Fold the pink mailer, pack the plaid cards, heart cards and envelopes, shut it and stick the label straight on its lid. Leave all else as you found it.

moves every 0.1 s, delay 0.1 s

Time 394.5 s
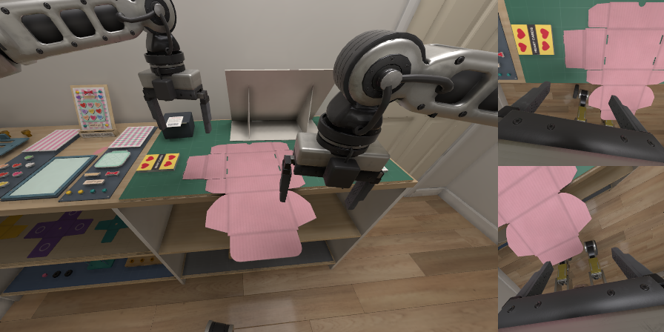C541 R533563299500600500599500487110e603517284 L461551345500600500599500488110e407507297 E508541

hold
R500497500 L500497500
R500490500e500491500 L500490500e500491500
R500482500e500482500 L500482500e500482500
R500479500e500478500 L500478500e500478500
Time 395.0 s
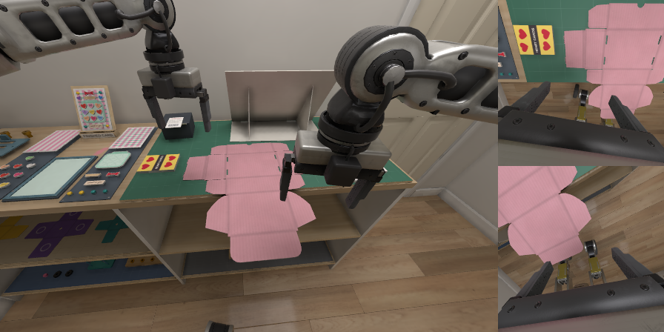C541 R533562299500600500599500487110e603518284 L461550345500600500599500488110e408508297 E508541

R500482500e500480500 L500482500e500480500
R500488500e500486500 L500488500e500486500
hold
L500500500
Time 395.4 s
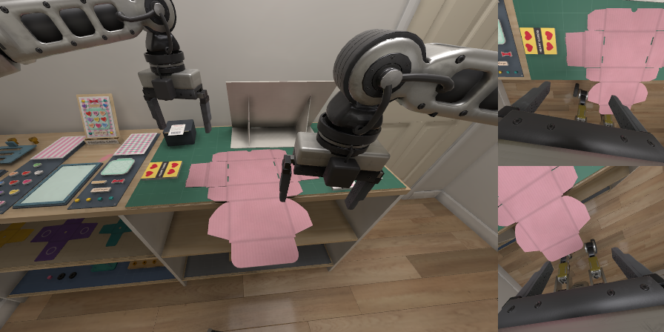C541 R533563299500600500599500487110e603517284 L461550345500600500599500488110e407506297 E508541

hold
hold
hold
B500500498
B500500490
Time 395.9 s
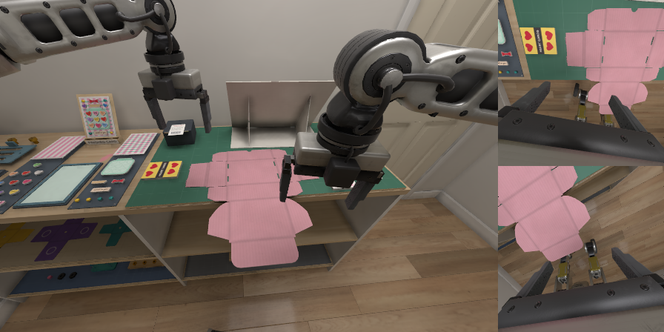C541 R533563299500600500599500487110e603517284 L461550345500600500599500488110e408507297 E508541

B500500478
R501500500 L501500500 B500500465
L502500500 B500500454
B500500444
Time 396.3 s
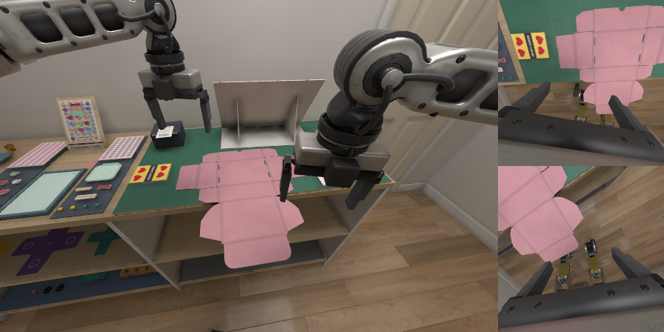C541 R533563299500600500599500487110e603517284 L461550345500600500599500488110e408507298 E508541

B500500435
R501500500 B500500429
B500500425
L501500500 B500500422
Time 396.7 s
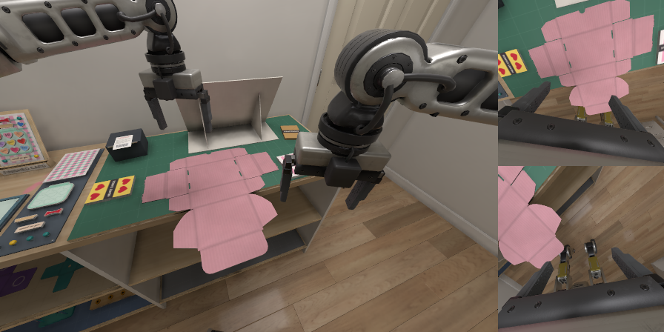C541 R533563299500600500599500487110e603517283 L461550345500600500599500488110e408507298 E508541

B500500421
B500500423
B500500427
L499499500 B500500433
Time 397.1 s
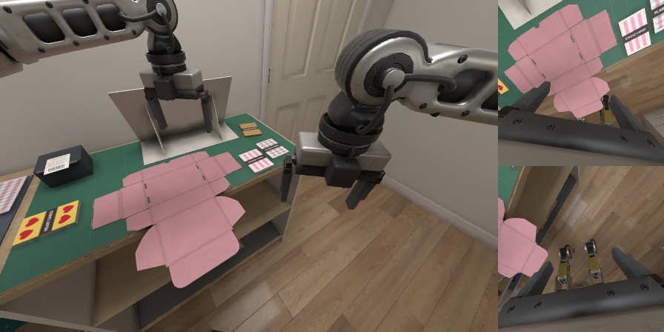C541 R533563299500600500599500487110e603517283 L461550345500600500599500488110e408506298 E508541

B500500441
B500500450
L499500500 B500500460
B500500472
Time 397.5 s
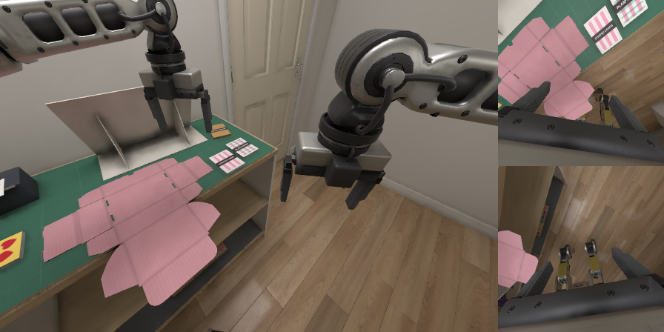C541 R533563299500600500599500487110e603517284 L461550345500600500599500488110e408506298 E508541

R499500500 B500500484
L498500499 B502500495
B506500500
B508500501
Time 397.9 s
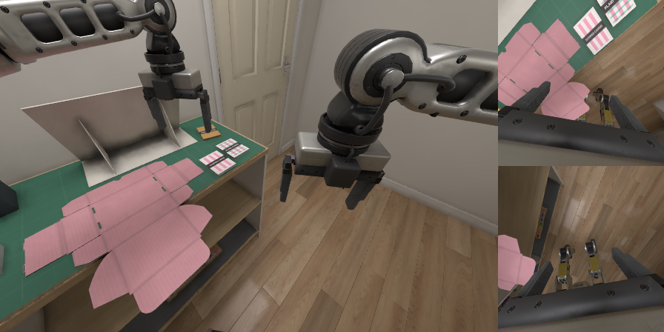C541 R533562299500600500599500487110e603517284 L461550345500600500599500488110e407507298 E508541

R500500501 L501501501
B502500500
B501500500
B502500500
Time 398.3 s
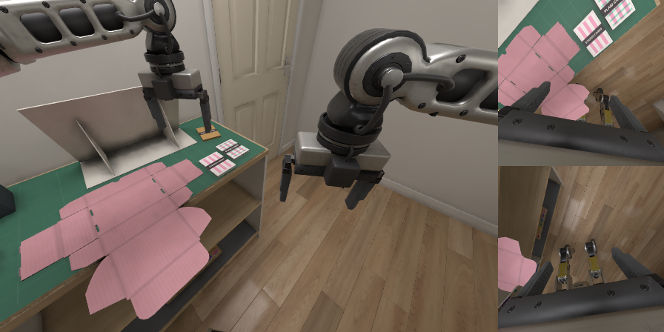C541 R533562299500600500599500487110e603517284 L461550345500600500599500488110e408507298 E508541

B504500500
B505500500
B506500500
B506500499
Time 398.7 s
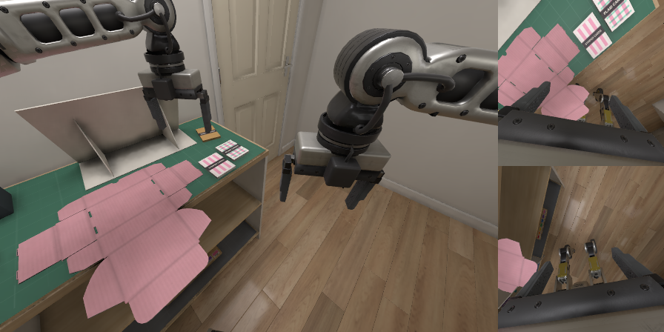C541 R533562299500600500599500487110e603517284 L461550345500600500599500488110e407507297 E508541

B507500499
B508500500
B509500501
B509500500
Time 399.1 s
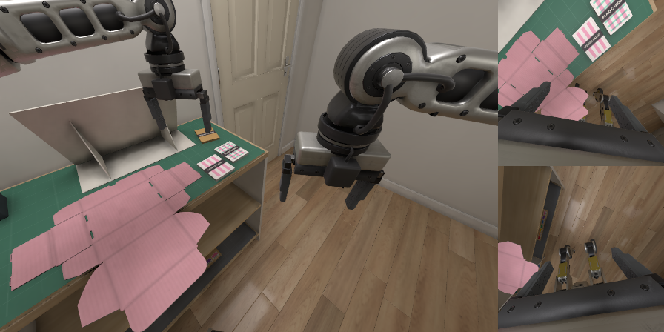C541 R533562299500600500599500487110e603517283 L461550345500600500599500488110e407507297 E508541

B510500500
B510500500
B511500500
B511500500
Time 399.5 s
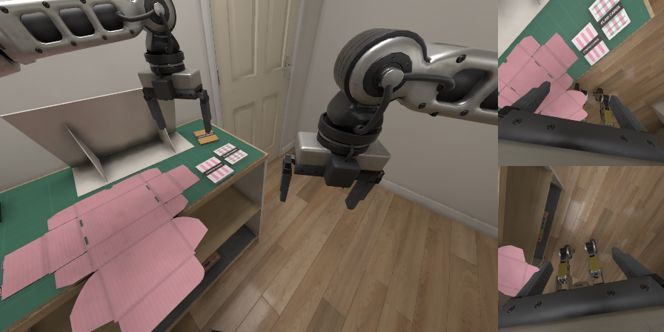C541 R533562299500600500599500487110e603517284 L461550345500600500599500488110e407507297 E508541

B511500500
B511500500
B511500500
B510500500
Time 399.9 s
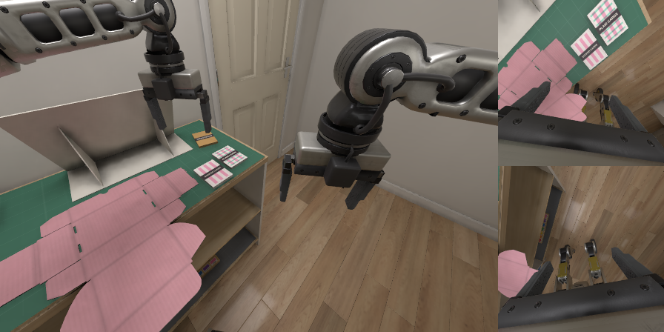C541 R533562299500600500599500487110e603517284 L461550345500600500599500488110e407507297 E508541

B510500500
B510500500
B509500500
B509500499
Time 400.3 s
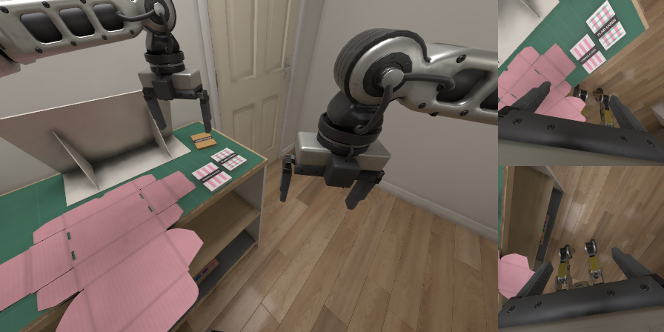C541 R533562299500600500599500487110e603517284 L461550344500600500599500488110e407507297 E508541

B508500499
B507500500
B506500501
B506500500
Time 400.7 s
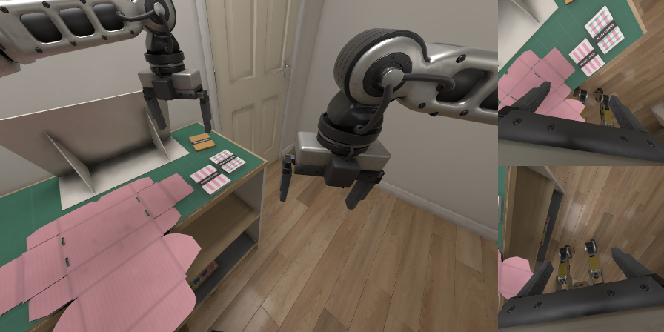C541 R533562299500600500599500487110e603517284 L461550345500600500599500488110e407507297 E508541

B505500500
B504500500
hold
hold
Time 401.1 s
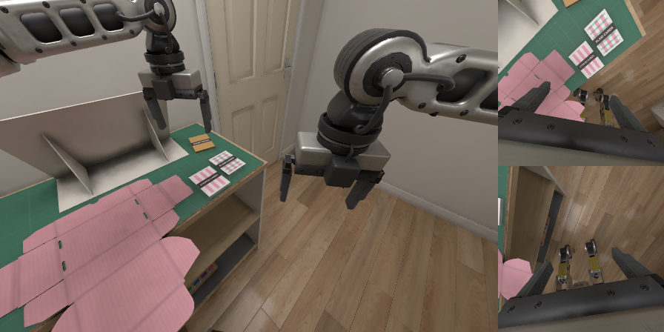C541 R533562299500600500599500487110e603517284 L461550344500600500599500488110e407507297 E508541

B501500500
hold
hold
B501500500
B502500500
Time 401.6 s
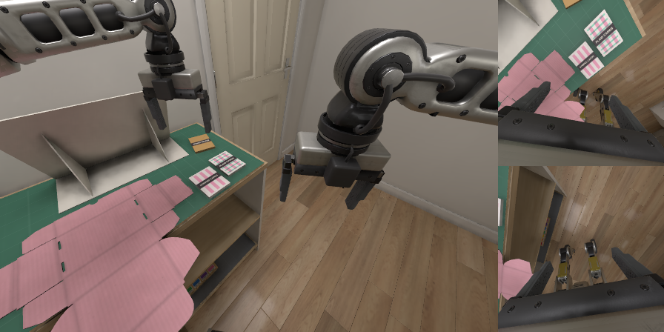C541 R533562299500600500599500487110e603517284 L461550345500600500599500488110e407507297 E508541

B503500500
B504500500
B504500500
B504500500
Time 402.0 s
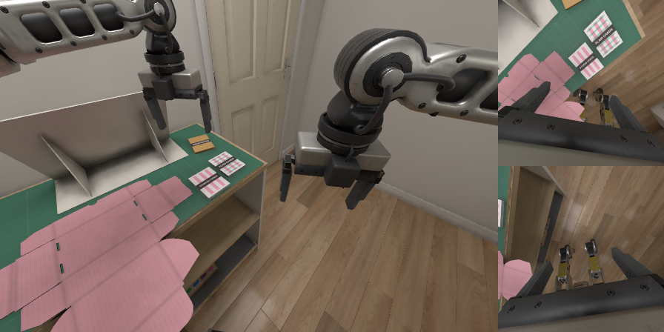C541 R533562299500600500599500487110e603517284 L461550345500600500599500488110e407507298 E508541

B505500500
B505500500
B505500500
B505500500
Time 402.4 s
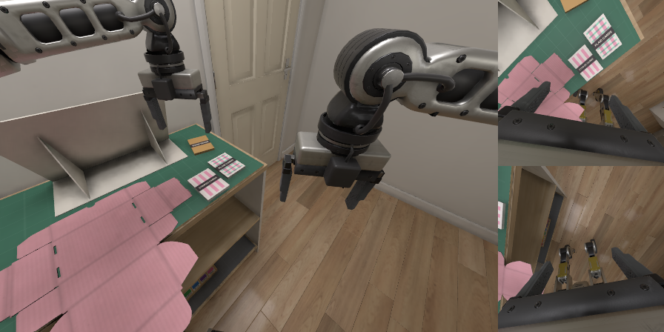C541 R533562299500600500599500487110e603517284 L461550345500600500599500488110e407507297 E508541

B505500500
B505500500
B506500500
B506500500
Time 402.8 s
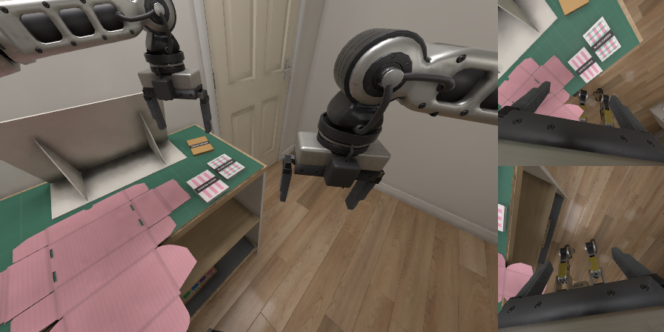C541 R533562299500600500599500487110e603517284 L461550345500600500599500488110e407507298 E508541

B505500500
B504500500
B504500500
B504500500
